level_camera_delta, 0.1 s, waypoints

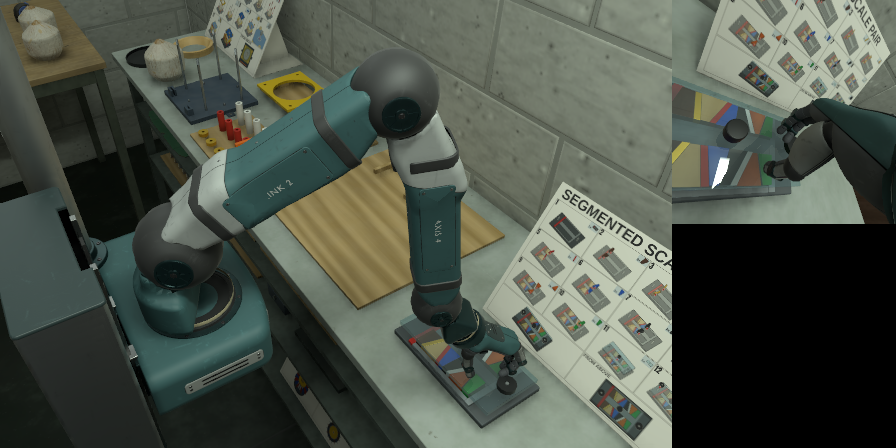R 251 878 627, 0 100 0, 100 0 8, 43, tips 15 16 124, 24 78 125, 8 71 124. Base. Camera 939, -1 65 76, 100 2 0

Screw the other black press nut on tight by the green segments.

R510502484500505500509t500500500i500500500m500518503
